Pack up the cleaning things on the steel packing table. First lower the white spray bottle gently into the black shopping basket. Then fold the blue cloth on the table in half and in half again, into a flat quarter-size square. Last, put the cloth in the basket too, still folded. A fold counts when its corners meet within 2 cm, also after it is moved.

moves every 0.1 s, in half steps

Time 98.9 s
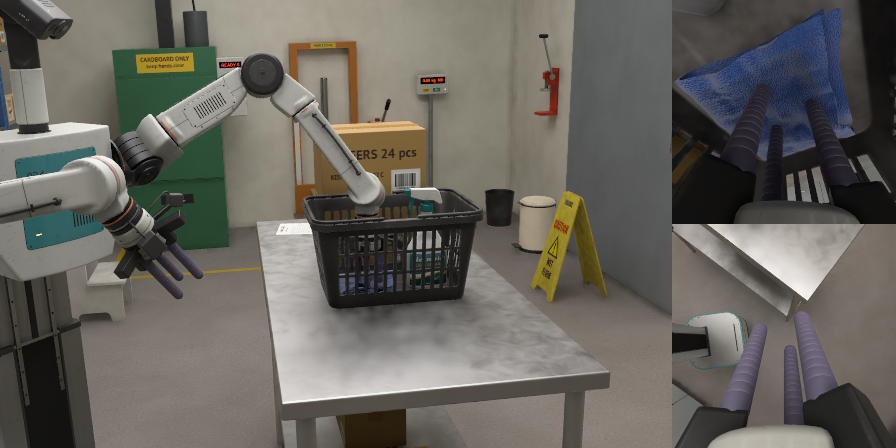C514 R426603556545580539588453493040e303562503 L513660705500600500486500401050e449521710

L488502508
L488502508
hold
L492500504
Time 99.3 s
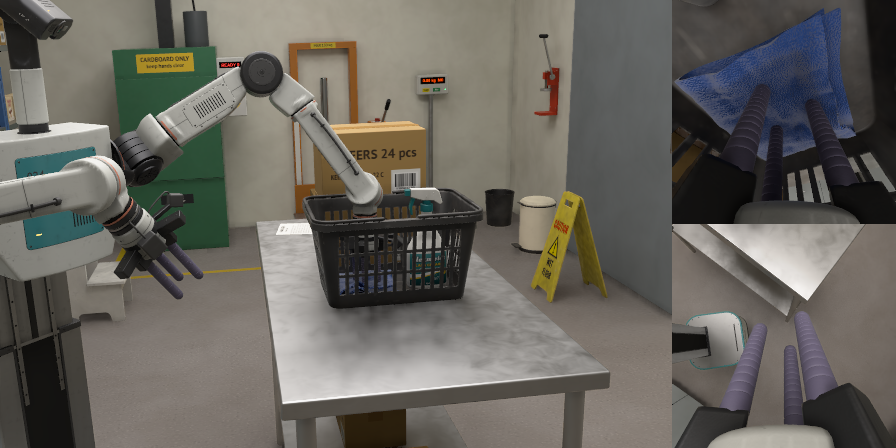C514 R426604556545580539588453493040e303562503 L512660706500600500486500401050e448521711

hold
hold
hold
hold
L492502505
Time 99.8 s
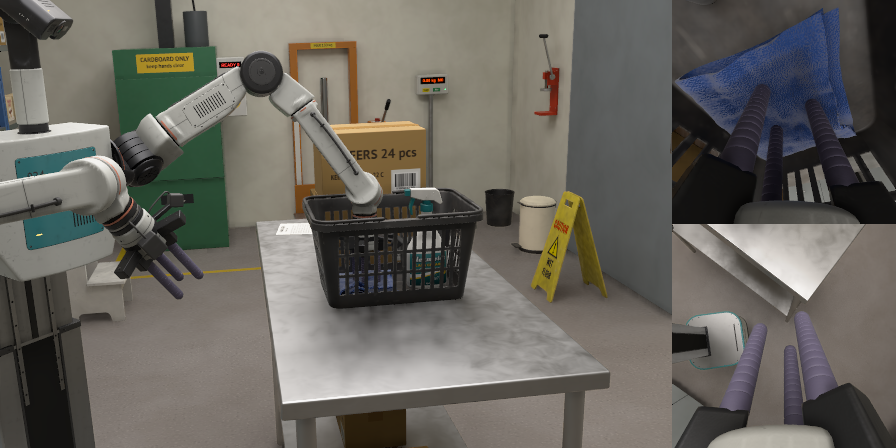C514 R426604556545580539588454493040e303562503 L511660706500600500486500401050e448521711

L487502506
L484500509
L484500509
L486500510
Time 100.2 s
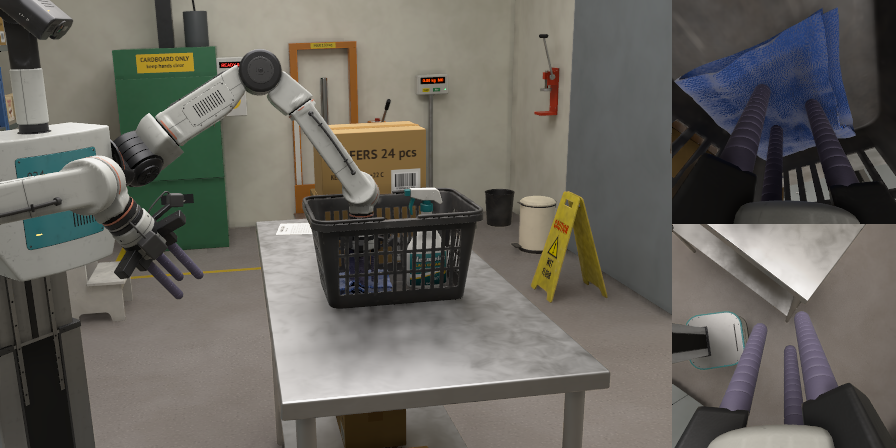C514 R426604556545580539588453493040e303562503 L509660708500600500486500401050e447520712

L485500511
L483500511
L486500508
L490500505
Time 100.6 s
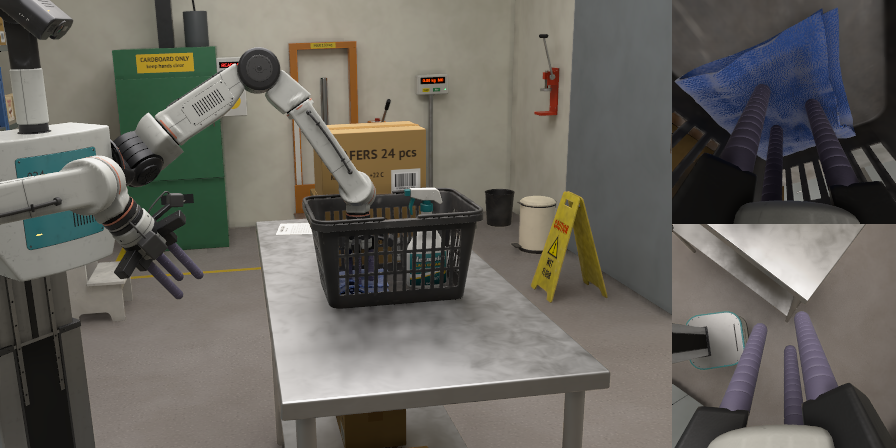C514 R426604556545580539588453493040e303562503 L507660709500600500486500401050e446519713

hold
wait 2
R497498501500500500510 L495494502
R497498501500500500522 L495482502500500500506
L496464500
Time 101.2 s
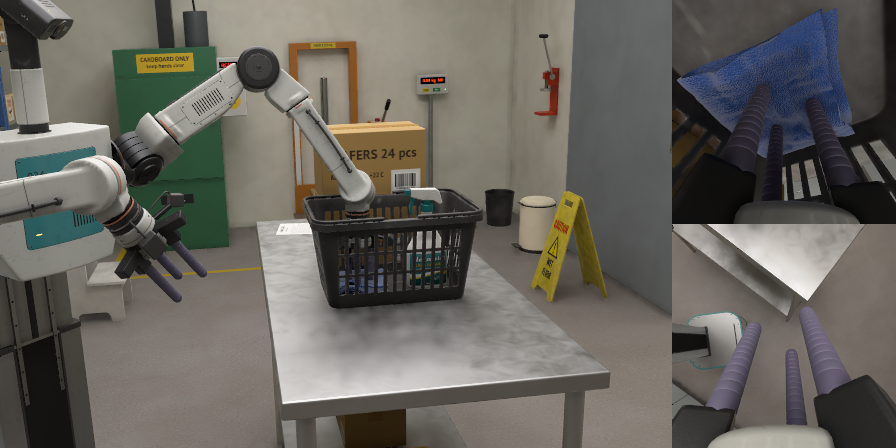C514 R426604556545580539588454493061e303562503 L507659710500600500486500401050e445518713

R496498499501500498512 L497446501500500500519
L498426499
R494498498500500500512 L496408499500500500513
R496498500 L496398499
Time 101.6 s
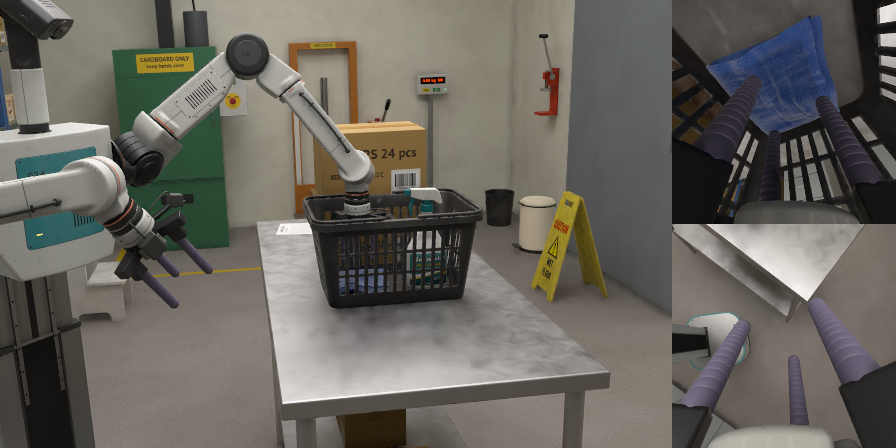C514 R426604556545580539588453493085e303562503 L507644710500600500486500401081e438508713

R497500501500500500512 L496392500500500500513e454452502
L498390499e454456502
R497498501500500500512 L497390501501500503514e458460493
L497390501e461460466
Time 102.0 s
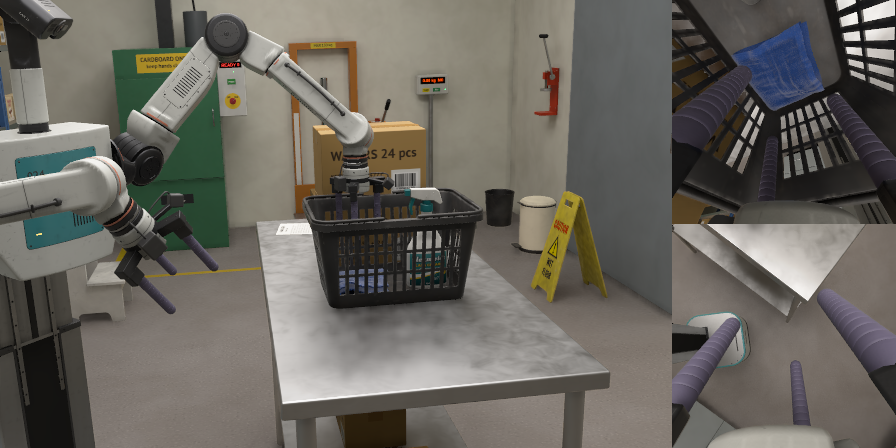C514 R426604556545580539588454493108e303562503 L507620710500600500486500401107e427497713

R496498499500500500508 L498390499500500500508e464460442
L499394497e471464429
L497404497e478474432
L496428499e485486454
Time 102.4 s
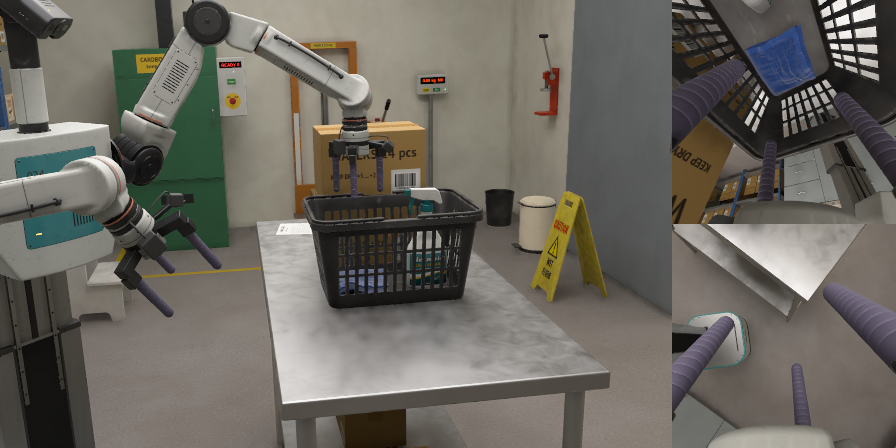C514 R426604556545580539588454493116e303562503 L507597710501600500486500401115e418489700

L497452501e494494470
L499476504e502500484
R499498502
hold
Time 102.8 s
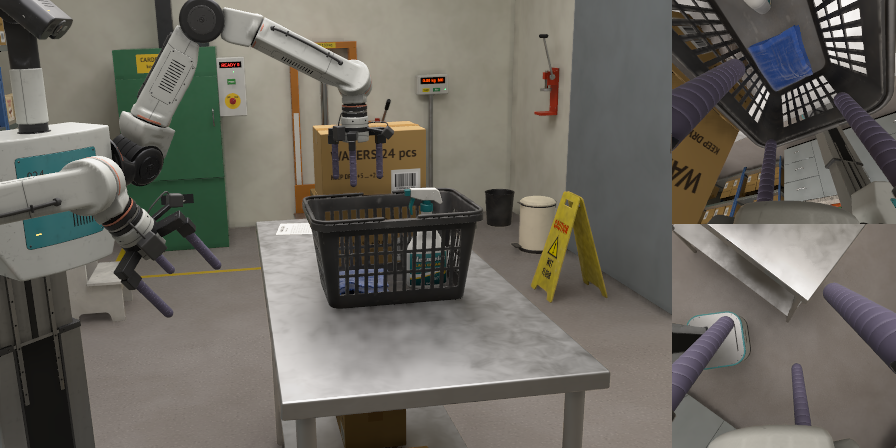C514 R426604556545580539588454493116e303562503 L507591710500600500485500401115e417488697

hold
hold
hold
R496498500
R494498498
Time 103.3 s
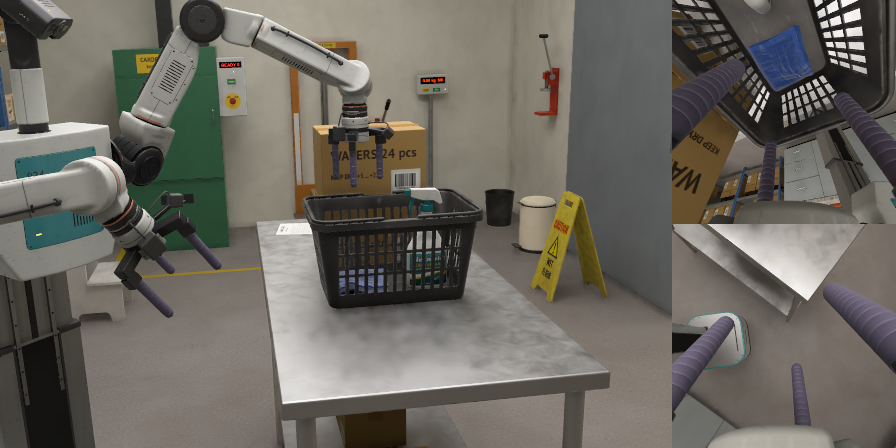C514 R426604556545580539588454493116e303562503 L507591710500600500486500401115e417488697

hold
hold
hold
hold
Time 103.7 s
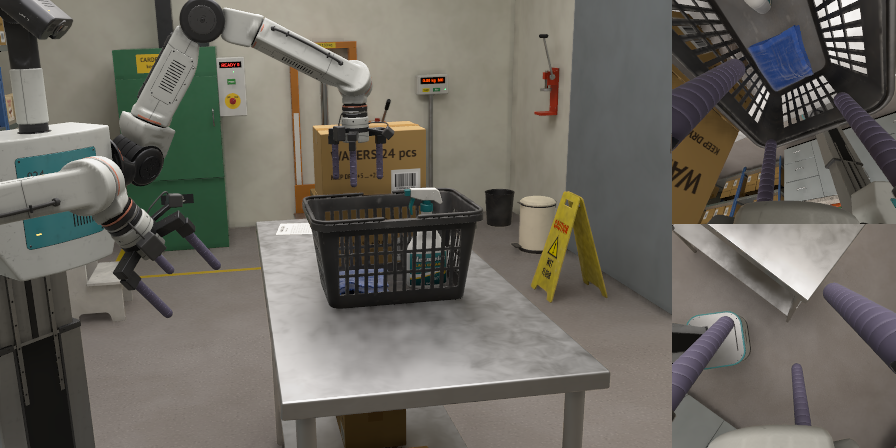C514 R426604555545580539588454493116e303562503 L507591710500600500486500401115e417488697

hold
hold
hold
hold
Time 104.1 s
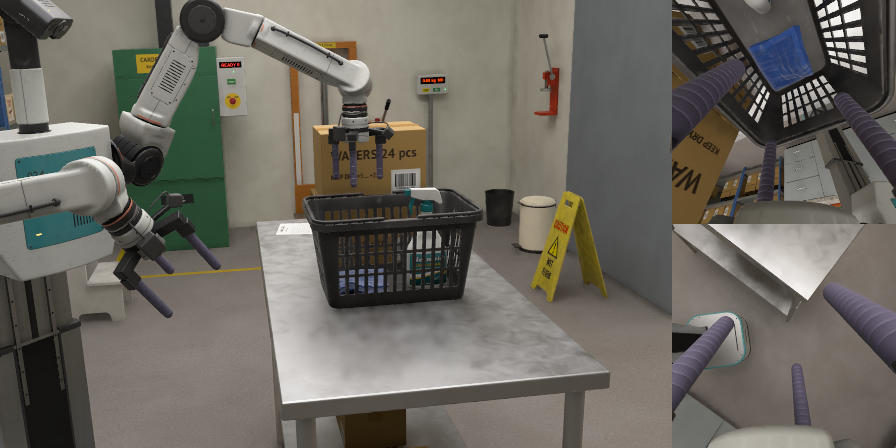C514 R426604555545580539588454493116e303562503 L507591710500600500486500401115e417488697

done
